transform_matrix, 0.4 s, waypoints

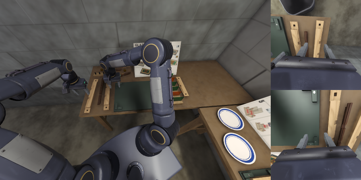R 500 -95 83, 0 -1 -100, 33 95 -1, 56. L 501 120 133, 0 0 -100, 42 91 0, 56. Base. Camera 38 -34 640, 52 -27 -81, -46 -89 0
right matrix: -0.946 0.326 -0.001 0.500 0.326 0.945 -0.009 -0.095 -0.002 -0.008 -1.000 0.083; gripper: 0.056
left matrix: -0.906 0.424 0.005 0.501 0.424 0.906 0.000 0.120 -0.004 0.002 -1.000 0.133; gripper: 0.056
base: 0.000 0.000 0.000

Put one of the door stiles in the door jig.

right matrix: -0.926 0.376 0.007 0.545 0.376 0.926 -0.008 -0.028 -0.009 -0.005 -1.000 0.032
left matrix: -0.906 0.424 0.003 0.501 0.424 0.906 -0.001 0.120 -0.003 0.001 -1.000 0.134
